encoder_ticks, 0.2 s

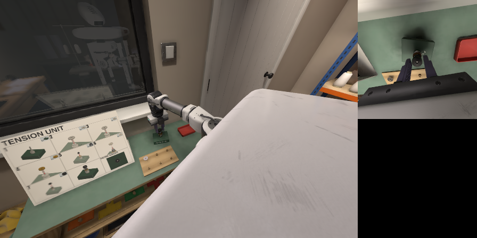R joints 84 97 -95 82 -82 86 -166, 668 -405 88, 0 0 -100, -28 -96 0, 31. Torso joints 606. Base. Camera 225 -66 609, 50 -60 -62, -76 -64 0
3008,3153,973,2983,1110,3031,154,31,606,0,0,2048

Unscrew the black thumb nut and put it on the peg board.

3004,3161,963,2979,1119,3024,414,31,606,0,0,2048
